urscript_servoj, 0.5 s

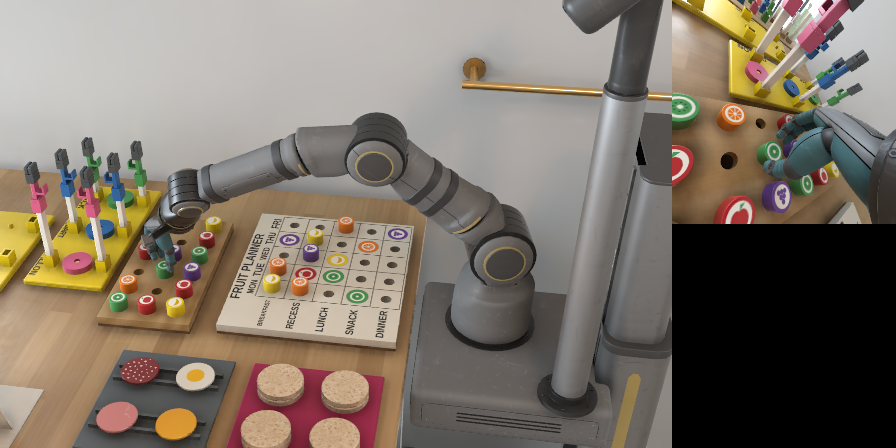R joints -11 41 -10 74 -31 44 67, 636 -24 53, 0 0 -100, 72 -69 0, 34, tips 13 17 105, 20 63 105, 5 64 105. Torso joints 506. Base. Camera 122 1179 984, 14 -82 -56, -99 -16 -1
servoj([-0.1930, 0.7226, -0.1721, 1.2918, -0.5354, 0.7605, 1.1749])
rq_move(146)
set_thumb([0.013, 0.017, 0.105])
set_index([0.020, 0.063, 0.105])
set_middle([0.005, 0.064, 0.105])
set_torso([0.506])
set_base([0.000, 0.000, 0.0000])

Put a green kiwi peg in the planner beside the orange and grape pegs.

servoj([-0.2001, 0.7471, -0.1825, 1.3059, -0.5440, 0.7259, 1.2004])
rq_move(180)
set_thumb([0.012, 0.020, 0.104])
set_index([0.020, 0.056, 0.105])
set_middle([0.005, 0.057, 0.105])
